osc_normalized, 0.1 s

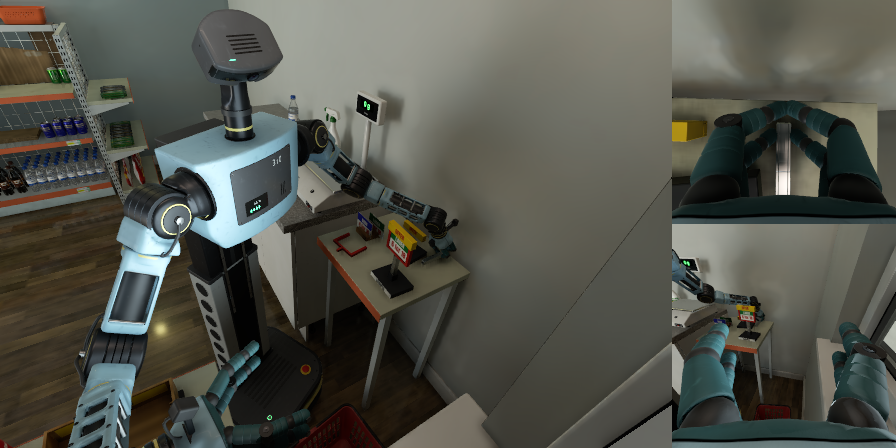R 429 -335 394, 29 95 -7, 96 -29 5, 112, tips 19 -66 131, 19 66 131, -19 66 131, -19 -66 131. L 489 577 26, 22 45 -87, 89 -45 0, 0, tips 19 8 127, 19 -3 125, -19 -14 129, -19 13 129. Base. Camera 606 -491 865, -40 69 -60, 84 54 5

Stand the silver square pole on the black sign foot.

[0.002, 0.000, -0.001, 0.000, 0.000, 0.000, -1.00, 0.000, 0.000, 0.000, 0.000, 0.000, 0.000, 0.000, 0.000, 0.000, 0.000, 0.000, 0.000, 0.000, 0.000, 0.002, 0.000, 0.000, 0.000, 1.00, 0.000, 0.074, 0.060, 0.000, -0.083, 0.104, 0.000, -0.064, 0.111, 0.000, 0.066, 0.114, 0.000, 0.000, 0.000]
